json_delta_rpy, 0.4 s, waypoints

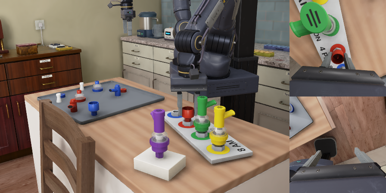R 351 -294 236, 0 0 -100, 0 -100 0, 110. L 336 534 62, 0 0 -100, 96 -30 0, 39. Base. Camera 707 1430 421, -24 -92 -30, -97 26 -3

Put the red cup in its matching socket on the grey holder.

{"right": {"position": {"x": -0.4, "y": -0.6, "z": 0.0}, "rotation": {"roll": 0.0, "pitch": -0.1, "yaw": 0.0}}, "left": {"position": {"x": -0.5, "y": 0.0, "z": -0.2}, "rotation": {"roll": -0.1, "pitch": 0.2, "yaw": -23.7}, "grip": 0.33}, "base": {"forward": 0.2, "left": -0.3, "turn_left": 0.0}}
